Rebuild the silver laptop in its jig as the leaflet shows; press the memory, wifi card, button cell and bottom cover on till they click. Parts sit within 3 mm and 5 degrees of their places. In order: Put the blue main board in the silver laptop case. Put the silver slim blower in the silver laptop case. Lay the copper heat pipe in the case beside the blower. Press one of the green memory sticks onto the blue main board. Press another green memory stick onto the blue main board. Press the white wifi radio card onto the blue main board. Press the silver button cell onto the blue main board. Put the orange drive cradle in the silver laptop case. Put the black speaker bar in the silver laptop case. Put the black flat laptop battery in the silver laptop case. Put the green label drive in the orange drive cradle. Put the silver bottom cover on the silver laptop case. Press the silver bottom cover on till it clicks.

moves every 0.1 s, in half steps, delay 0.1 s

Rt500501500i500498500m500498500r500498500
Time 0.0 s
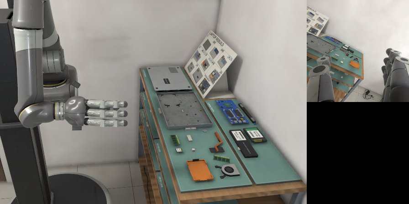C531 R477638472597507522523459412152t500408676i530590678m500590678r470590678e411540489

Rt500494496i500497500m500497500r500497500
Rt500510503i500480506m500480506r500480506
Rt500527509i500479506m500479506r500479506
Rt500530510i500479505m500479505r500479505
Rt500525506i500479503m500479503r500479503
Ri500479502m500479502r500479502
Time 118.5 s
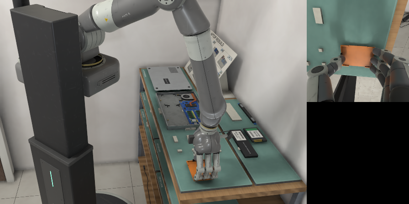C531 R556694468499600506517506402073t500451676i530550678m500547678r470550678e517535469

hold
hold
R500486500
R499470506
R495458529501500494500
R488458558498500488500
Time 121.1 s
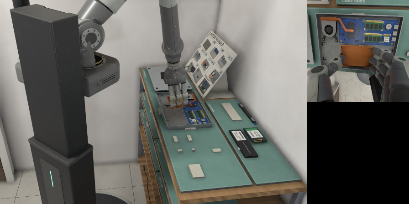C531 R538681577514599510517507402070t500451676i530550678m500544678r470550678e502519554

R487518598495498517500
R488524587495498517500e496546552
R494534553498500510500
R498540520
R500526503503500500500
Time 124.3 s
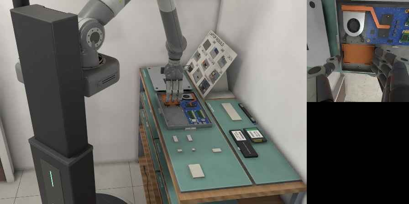C531 R534689601499600505516506401092t500438676i530557678m500554678r470556678e499531572

Ri500498500
hold
hold
Rt500523500i500484500m500515500r500483500
Rt500523502i500488502m500513500r500487502
Rt500535494i500480498m500512500r500480498
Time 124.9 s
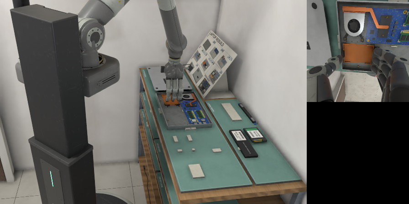C531 R534688601499600505516505401087t500446676i530552678m500557678r470552678e499531572

Rt500535489i500481497m500509500r500481497
Rt500534487i500481496m500508500r500481496
Rt500528488i500481495m500507500r500481495
Rt500523490i500482494m500507500r500482494
Rt500521490i500482493m500506500r500482493
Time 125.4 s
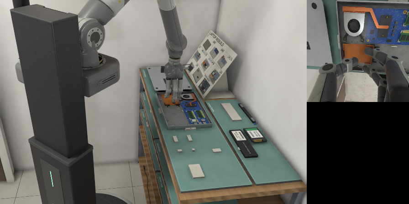C531 R534688601499600505516505401057t500493666i530524675m500573678r470523675e499531572

Rt500518490i500483492m500506500r500483492
Rt500513493i500484491m500506500r500484491
Ri500484490m500505500r500484490
Ri500485489r500485489
R502498499i500486489r500486489
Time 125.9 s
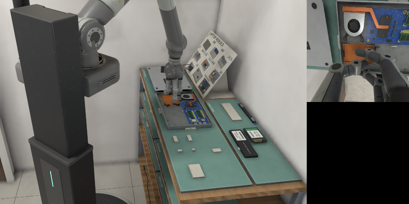C531 R534688601499600505516505401043t500517654i530498663m500583678r470497663e499531572

R513496497501492494500t500499500i500489490r500489490
R525494496501482489500t500500497i500493492r500493492
R532492495502474486500
R536490494503470485500r500499497
R539490494502468483500t500499500
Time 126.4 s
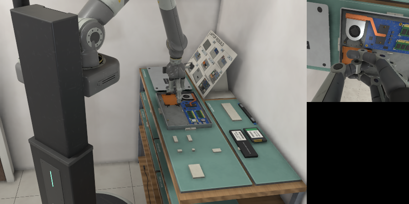C531 R538687600505600506528505404042t500519653i530482649m500584678r470482649e499530571

R541490493502468483500
R539492494502468483500
R541492493502470483500t500500502
R541492493502470483500
R542492492500468484500t500501500
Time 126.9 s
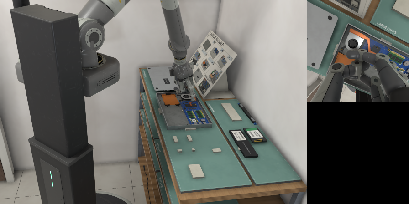C531 R550685599518598511556500417043t500518653i530482648m500584678r470482647e502528566

R542494492499466486500t500500499
R543494493499466486500
R543496493497468487500
R545496492496468488500
R545498492494468489500
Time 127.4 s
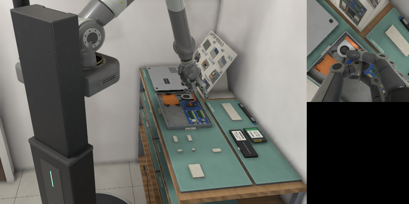C531 R562683597526595517579489439043t500518652i530482648m500584678r470482647e507529560

R546498494492468491500
R545498495491466492500t500500501
R546500494489466493500
R545502492489468493500
R545502492489468496500
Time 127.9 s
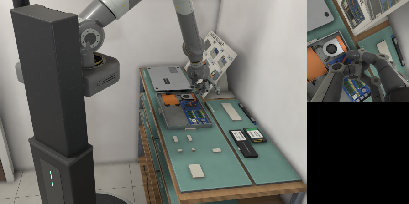C531 R574682595528594518592478468043t500518653i530482648m500584678r470482647e514532554

R545502495490466498500
R546504494489466499500
R546504494488466502500
R545506495488468504500e539536456
R546506494488468504500e539542456
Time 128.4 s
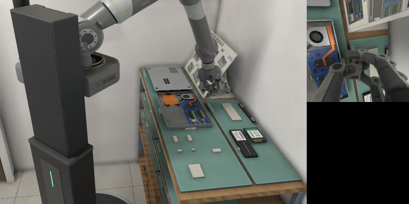C531 R587684593524596517597475502043t500518653i530482648m500584678r470482647e523539545

R546506494489468506500
R545506495489468509500
R543508496488468510500
R543510496488468510500
R543510496488468510500
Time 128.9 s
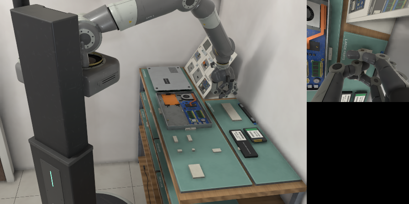C531 R599685592513599511593484534043t500518653i530482648m500584678r470482647e532553537

R543508493486468508500
R540508496488470510500
R533508499491476508500
R524506498491482505500
R513502500494490502500
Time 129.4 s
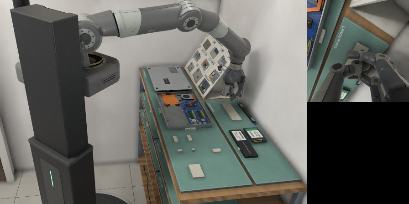C531 R610688590501600502580498560043t500518653i530482648m500584678r470482647e536572541

hold
hold
hold
R503522500502500499500
R503544500
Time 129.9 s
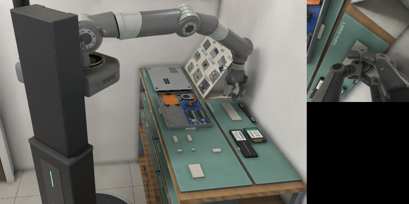C531 R611688590500600500577500563043t500518653i530482648m500584678r470482647e535577543

R501546502
R501532502
R500516500
hold
R498500491
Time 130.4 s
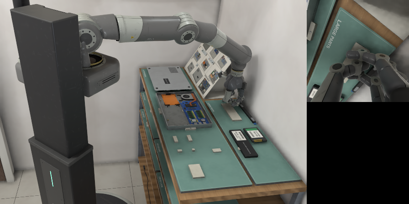C531 R612697590500600500577500563043t500518653i530482648m500584678r470482647e535585545

R496500483
R494498479
R490498478
R487500477m500500499
R488500479
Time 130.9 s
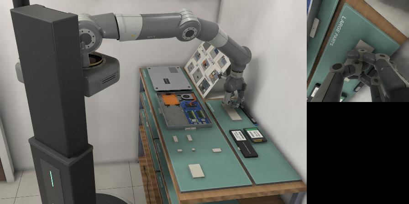C531 R611697586501600500577499564043t500518653i530482648m500585678r470482647e536580541

R488500479
R487500477m500499500
R485500478m500499501
R487498480
R489490483
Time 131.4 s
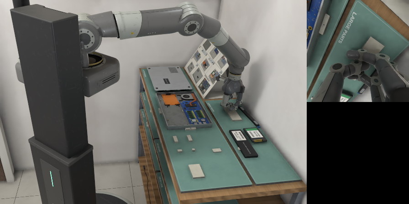C531 R607697580501600501577499564043t500518652i530482648m500585678r470482647e537573536

R494482489
R501474494500508500500t500500499
R507472497500518500500
R514480492500526500500t500500499m500501500e498492491
R514492486502530499500
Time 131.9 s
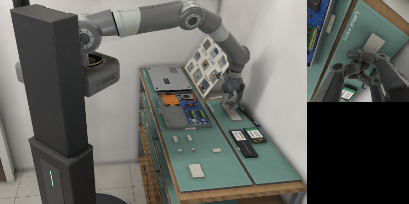C531 R607692577501600501581499558042t500518653i530482648m500584678r470482647e537567534

R517498483500532497500
R517496483500534497500
R516496487502534499500
R516496485502530499500
R513498487502524499500
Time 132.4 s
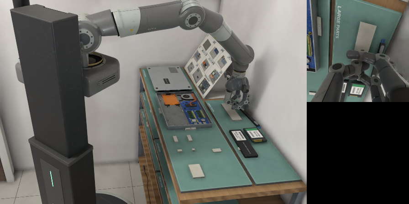C531 R611691573503600501595497531043t500518652i530482648m500585678r470482647e537567533

R510500490500518497500
R505500496499510498500t500500501
hold
R500500500
hold
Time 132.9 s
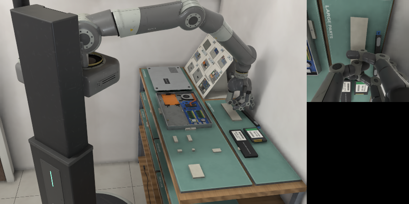C531 R613691571504600500599496517044t500518653i530482648m500585678r470482647e537567533

R500500503
R496506521
R493512542
R491516556
R491516556500502500500
R493520539
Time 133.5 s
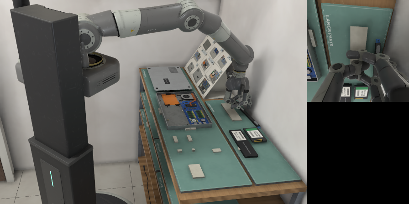C531 R612693579504600500598496517044t500518653i530482648m500585678r470482647e536571538

R496522521
R496522508
R494518502
R482512497
R477504493m500499500
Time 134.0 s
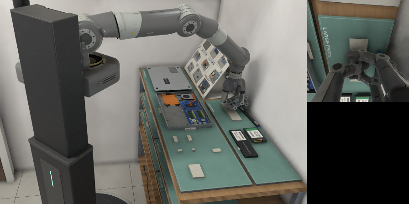C531 R611698585504600500599496516044t500518653i530482648m500585678r470482647e536577542

R493498485
R511498476m500498500
R519500469
R518500468m500501500
R511500466m500501500
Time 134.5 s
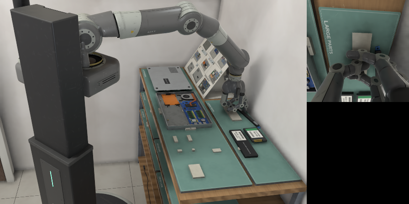C531 R610699580504600500599496516042t500518653i530482648m500584678r470482647e536574539

R502500468
R490500478
R477500485
R474498490e501474482
R475498492e499476483
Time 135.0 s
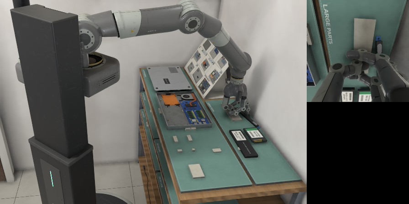C531 R609699573504600501599496516043t500518653i530482648m500585678r470482647e537570535

R483496495501500502500m500499500e499484493
R492492496
R499480496
R507464492
R507454489
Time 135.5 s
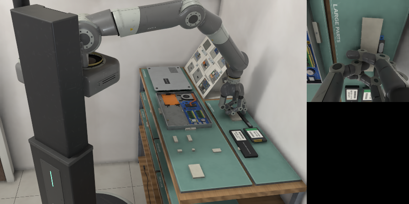C531 R605697571504600501599496516043t500518653i530482648m500584678r470482647e537565532

R503458487
R501474492
R500492497
hold
hold
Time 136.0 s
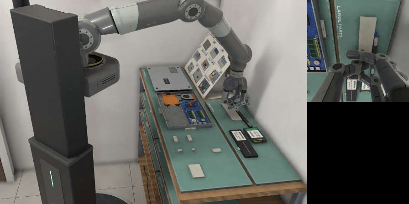C531 R606688569504600501599496516043t500518653i530482648m500584678r470482647e536559530

R506518488
R511534476
R511542476498498501500
R507538484
R498528491
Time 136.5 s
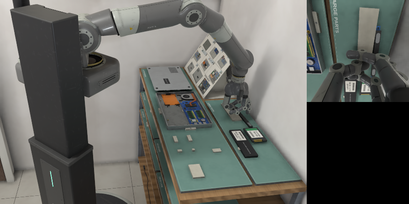C531 R608695565503600500599497517043t500518653i530482648m500584678r470482647e537564529

R492516496
R486508498
R484502500
R490496500
R498488501m500499501
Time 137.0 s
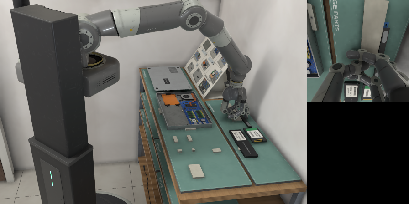C531 R606699564503600500598497517044t500518653i530482648m500585678r470482647e538565529

R507472499
R509458498
R510452497
R507456497
R503476497500500500500
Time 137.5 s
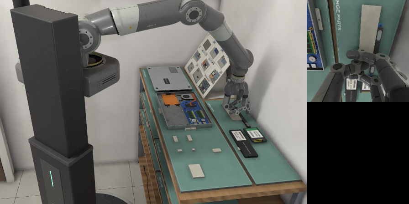C531 R608691563503600500598497517043t500518653i530482648m500584679r470482647e537560528

R500492500
hold
hold
Rt500490509i500506508m500496499r500506508
Rt500470521i500513512m500484504r500513512
Rt500470520i500514512m500479505r500514512
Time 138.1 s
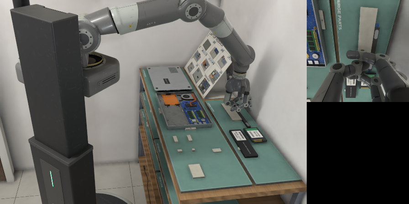C531 R608687563503600500598497517043t500517654i530483649m500583679r470483649e536558527

Rt500471515i500515511m500479504r500515511
Ri500513509m500479502r500513509
Ri500510507m500479501r500510507
Ri500508506m500479500r500507506
Ri500506505m500479498r500505505
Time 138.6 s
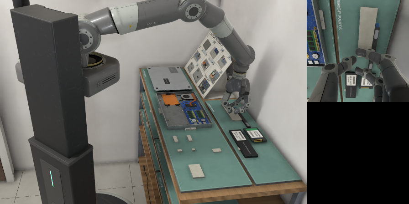C531 R608688563503600500598497517046t500483675i530503666m500553683r470503666e536558528

Ri500505505m500480498r500505505
Ri500505504m500480496r500505504
Ri500505504m500483496r500505504
Ri500505504r500505504
R502498499500500497500i500504504r500504504
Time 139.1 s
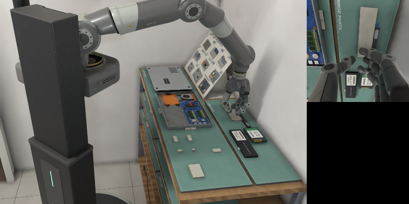C531 R608688563503600500598497517017t500482676i530512674m500523680r470511673e536558527

R515492493502500490500i500503503r500504503
R530486486506500482500i500502502r500503502
R537486483508500475500m500499500e496472473
R536492481509502470500r500501501
R532496485509502467500
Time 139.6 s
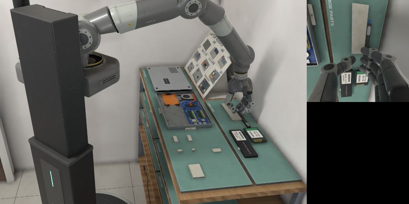C531 R614685561515599504597484517012t500482676i530517678m500517678r470516677e535554524

R525498490508500468500
R519500492506500472500
R512500493504500479500
R507500497501500489500
hold
